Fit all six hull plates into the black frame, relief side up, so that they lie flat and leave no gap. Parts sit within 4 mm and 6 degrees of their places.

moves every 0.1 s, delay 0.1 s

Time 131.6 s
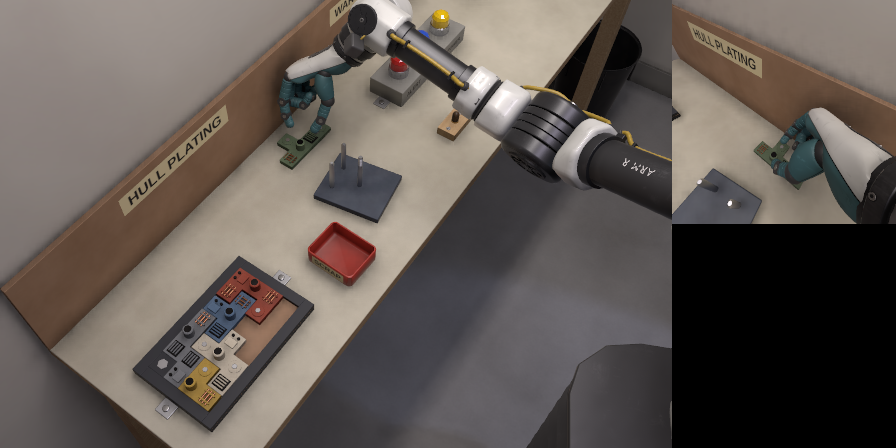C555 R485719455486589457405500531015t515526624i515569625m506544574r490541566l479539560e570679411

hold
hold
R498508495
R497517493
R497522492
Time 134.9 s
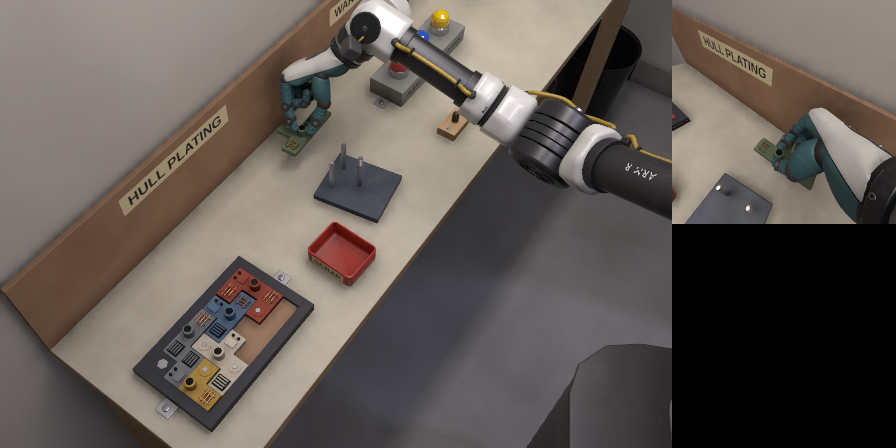C555 R484713449486590458405499531005t515529624i516555625m506544564r491541557l479540552e573683411

R504461451m500501499r499501499l500501499
R503473443
R502484438499500500500
R502492435
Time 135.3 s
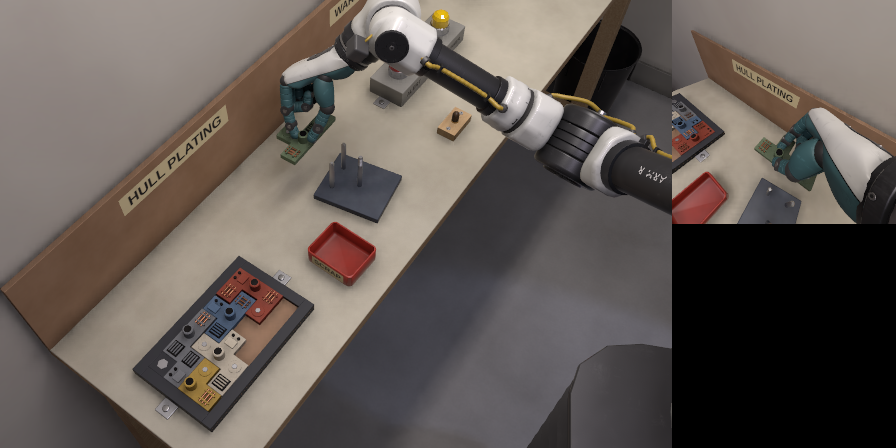C555 R486700431486590459405500532006t515529624i516555625m506545563r490542556l478541551e583686412

R500496435
R498498436499500500500
R494498436
R490498437500501500500
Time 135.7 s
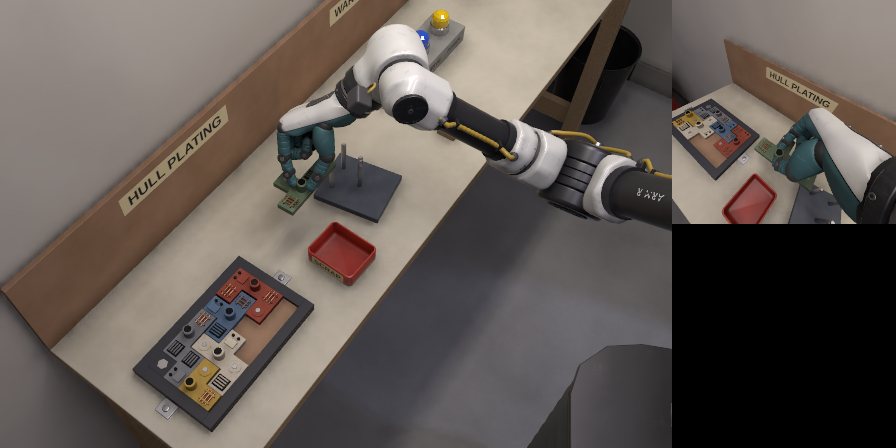C555 R485699407485589458405500533006t515529624i516555625m506545563r490542556l478541551e584696406

R486499438
R482500438
R480506441500500500500
R479514444
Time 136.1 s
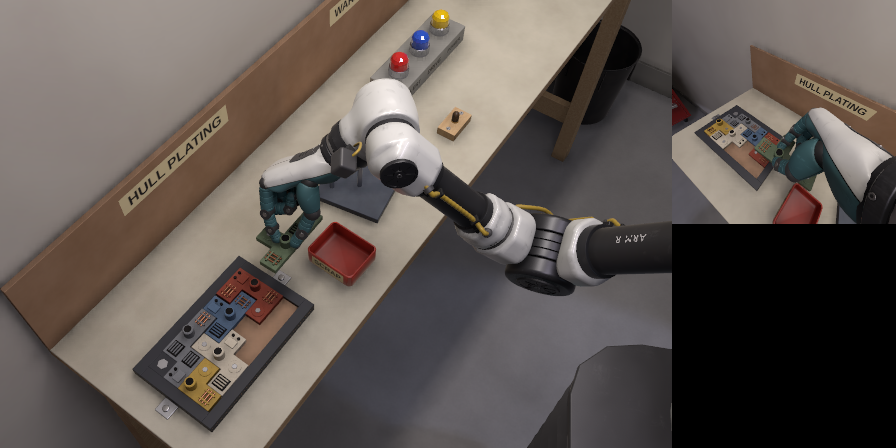C555 R481699386485589458406500534006t515529624i516555625m506545563r490542556l478541551e571708382

R481528451500501500500
R484542462
R489547475
R494542487
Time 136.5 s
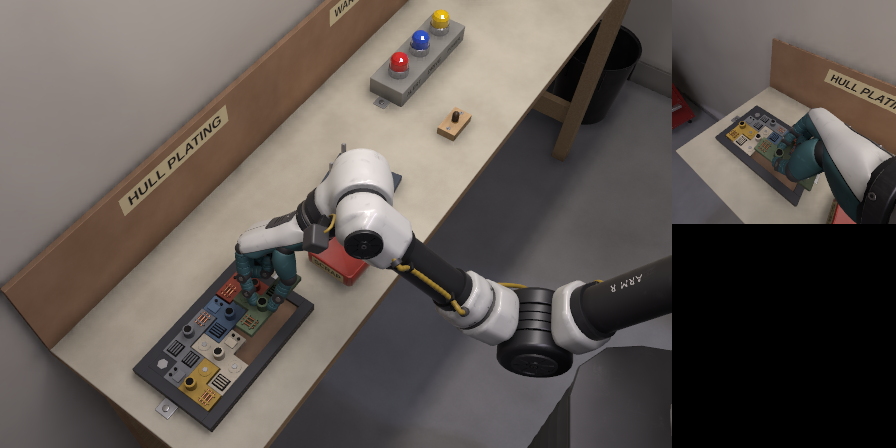C555 R472712366485589458406500534006t515529624i516555625m506545563r490542556l478541551e564713356

R498528494
R500514497
hold
hold
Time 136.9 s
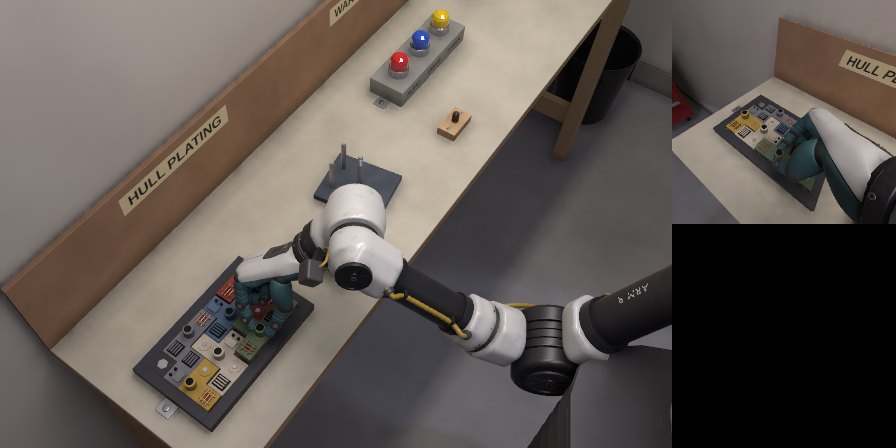C555 R471722364484589458406500534006t515529624i516555625m506545563r490542556l478541551e568715350

hold
R500500500501501499500
R500502500
R500504500501501499500
R501504500
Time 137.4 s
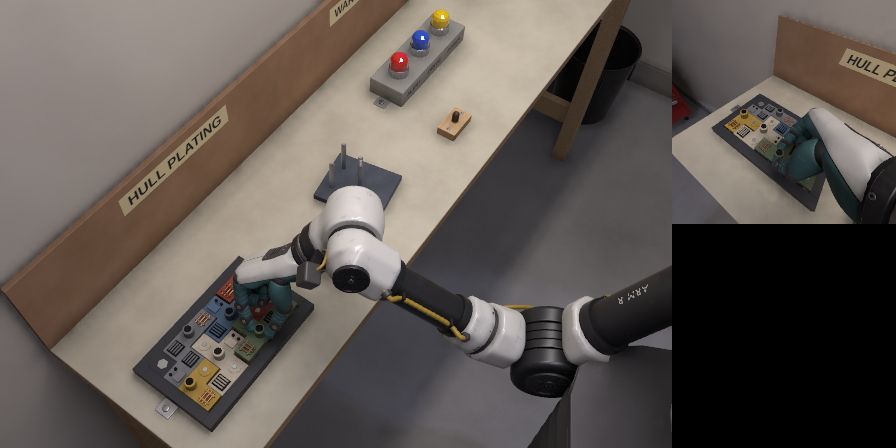C555 R471723364485590459406500535006t515529624i516555625m506545563r490542556l478541551e568715350

R501504499
R501504499
R501503499
R501502499500501500500
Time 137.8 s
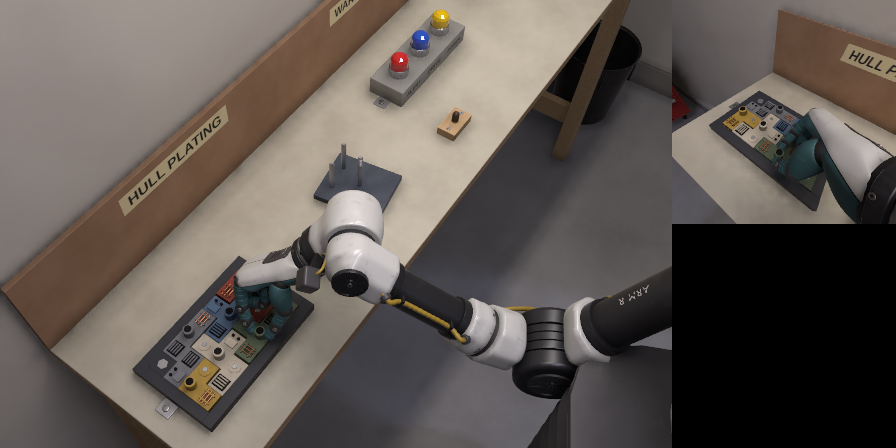C555 R471725365485590459407500535006t515529624i516555625m506545563r490542556l478541551e569715350

hold
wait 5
R500499498
Rt502511497i502491497r500501500
hold
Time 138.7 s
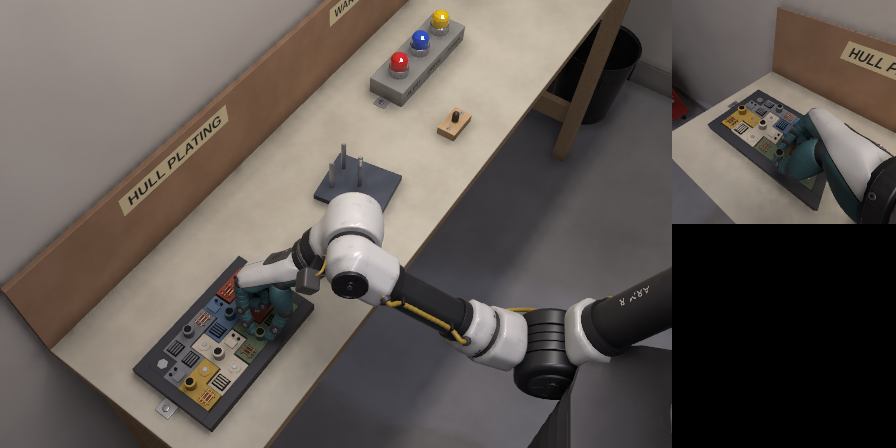C555 R471726365485590459407501536006t515529624i516555625m506545563r490542556l478541551e569716349

R501499499
hold
Rt500505499i500495499
R501498499t499500500i499500500
Rt500498500i500502500
R501497499t500496500i500504500
R501496499t500492500i499512499m500500502r500499502l500499501
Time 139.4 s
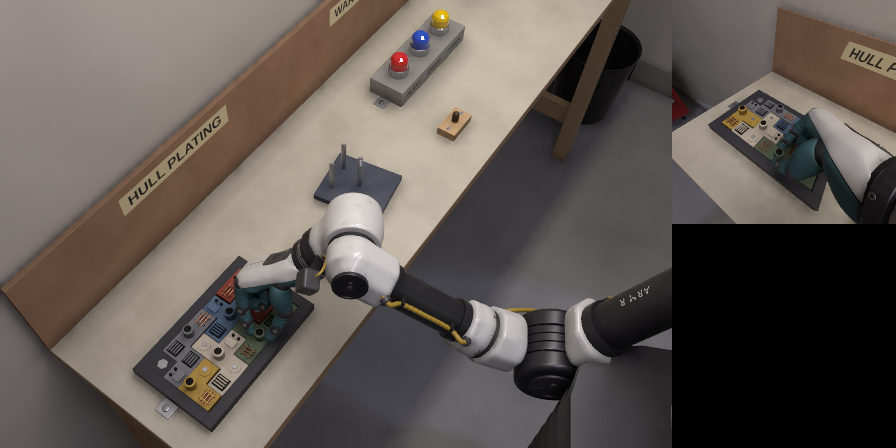C555 R471726365485590459407501536008t515528624i516557626m506545563r490543556l478541551e569716349

R501493499t500494500i499512499m500501504r500500504l500498505
R502489501t500499500i499508499m500500505r500499504l501498505
R504483504t500503500m500498508r500497504l501498504
R505483506m500497505r500498504l501500504
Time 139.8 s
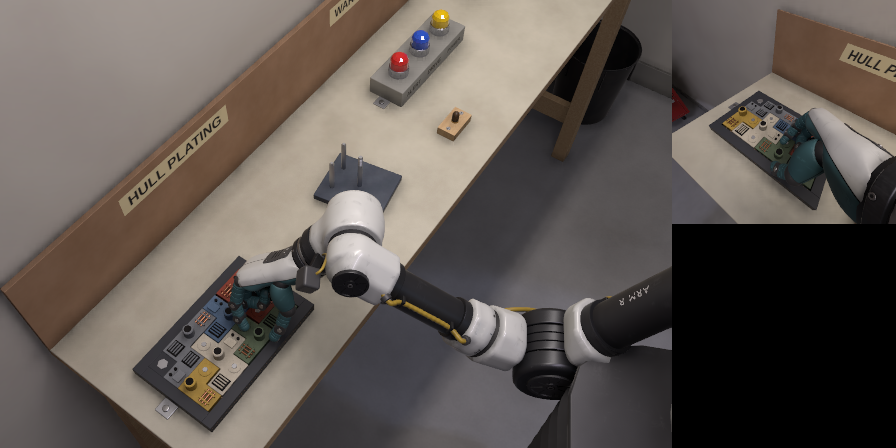C555 R471724365485590459407501536020t515522624i516568625m506545567r490542560l478540555e568715349

Rm500499504r500499505
R502495500m500500502l500500503
Rr500500502
Rm500500502r500500501l500500501
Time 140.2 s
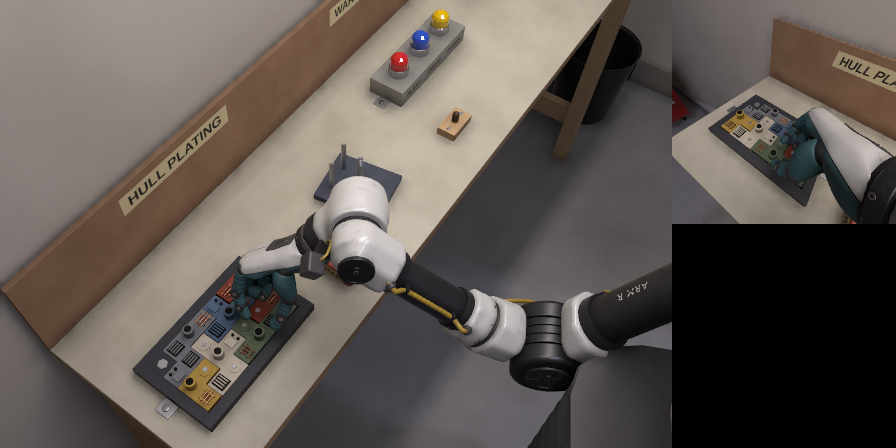C555 R472720367485590459407501536016t515525624i516568625m506543572r490540565l479539559e568715352

R501497501
R505492512
R512485524
R523477535
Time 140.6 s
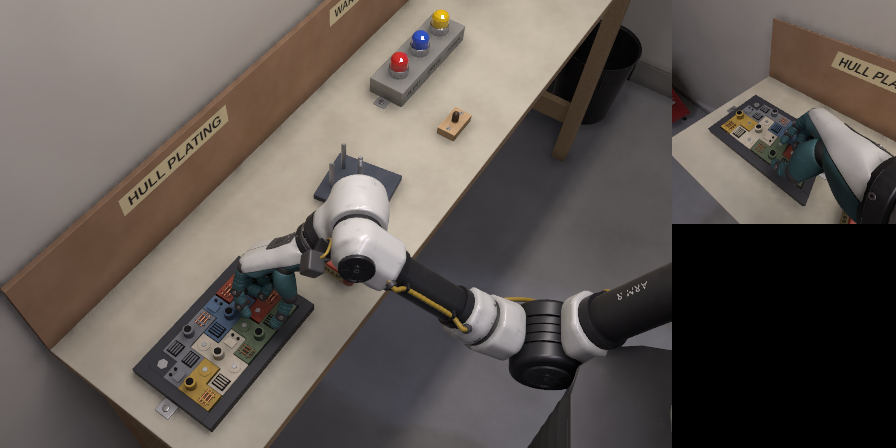C555 R473719368485590459407501536015t515525624i516568625m506543574r490540566l479539560e568715353

R533473539
R542471537
R547472530
R543477519
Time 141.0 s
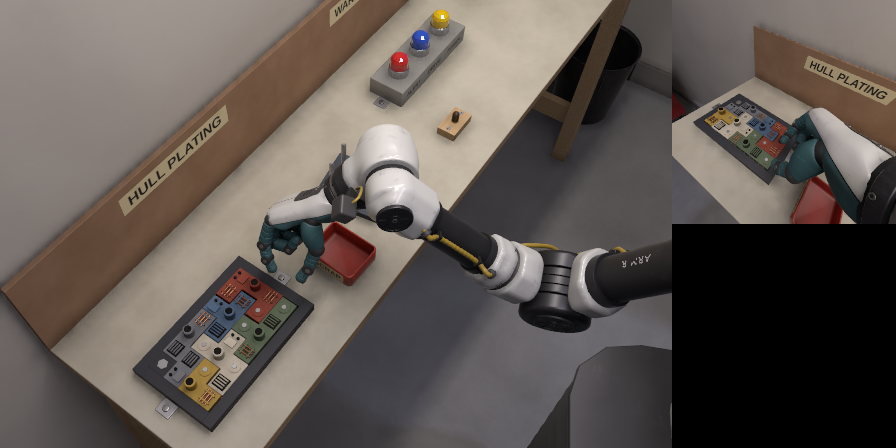C555 R484710382484590460407500537015t515525624i516568625m506543574r490540566l479539560e577714375

R535482511
R520490504
hold
hold
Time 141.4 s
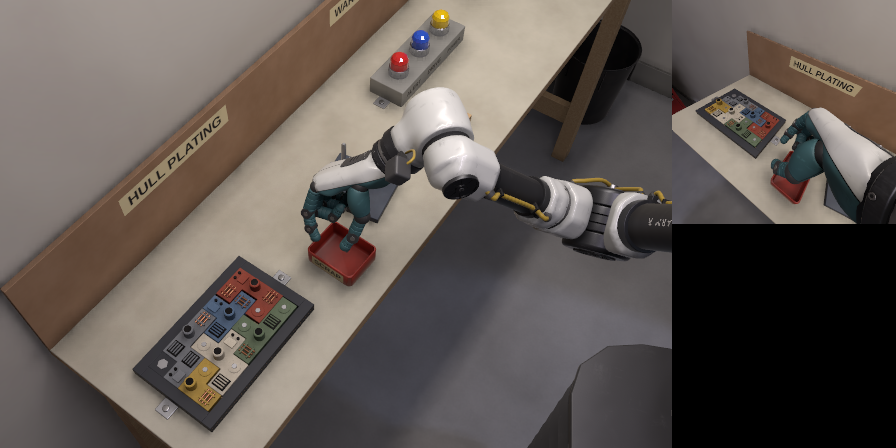C555 R497704389484590460407500537015t515525624i516568625m506543574r490540566l479539560e594707396

R499499499
hold
hold
hold
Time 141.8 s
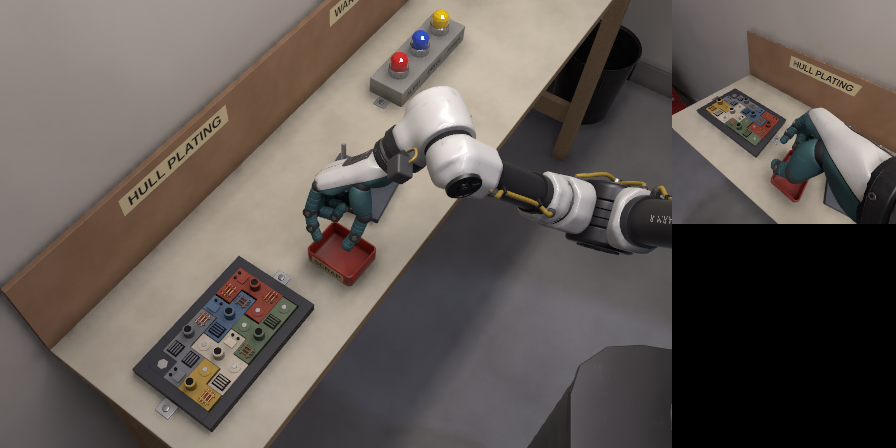C555 R497704388485590459407500536015t515525624i516568625m506543574r490540566l479539560e595706397

hold
hold
hold
hold
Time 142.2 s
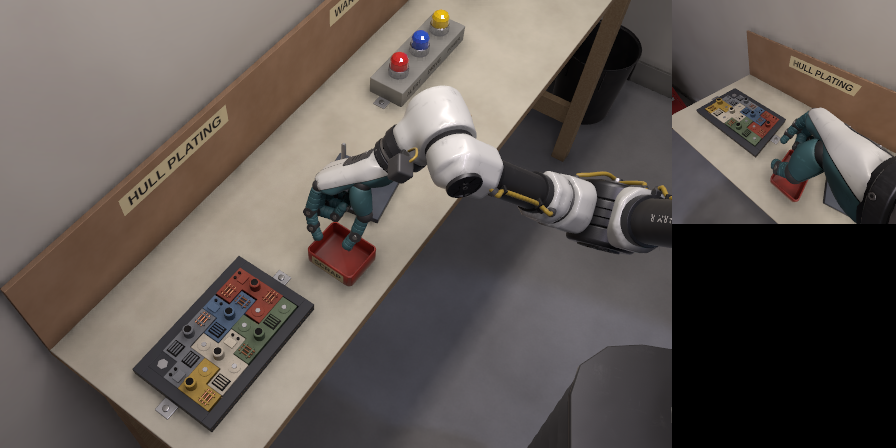C555 R498704389485590459407501536015t515525624i516568625m506543574r490540566l479539560e595706397

hold
hold
hold
hold
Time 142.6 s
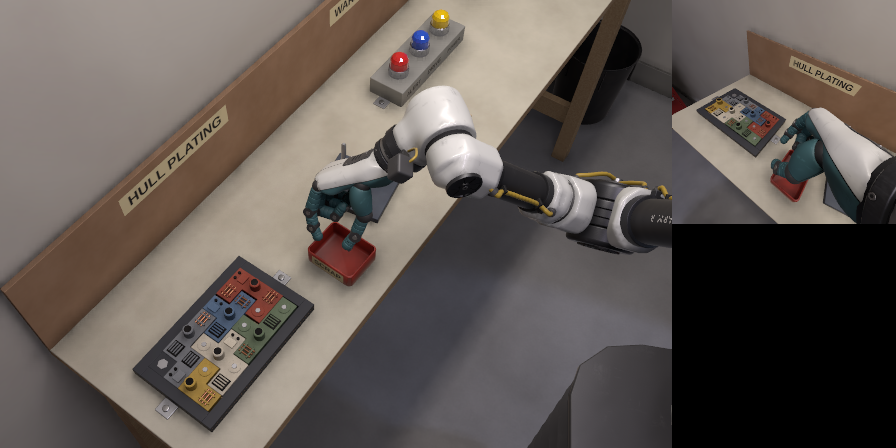C555 R498704389485590459407501536015t515525624i516568625m506543574r490540566l479539560e595706397

done
